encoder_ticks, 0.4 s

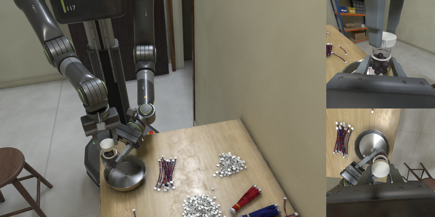R joints 56 -14 39 -3 -92 -169, 630 8 913, 0 0 -100, 21 -98 0, 47. L joints 19 -6 55 -93 36 -102, 630 11 846, 69 -69 -21, -71 -71 0, 54. Torso joints 817. Camera 1336 126 1583, -78 9 -62, 17 98 -8
2684,1884,2491,2017,998,127,47,2265,1982,2673,994,2458,888,54,817

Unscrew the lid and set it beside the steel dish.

2665,1882,2523,2015,981,128,37,2264,1990,2677,998,2463,892,44,817
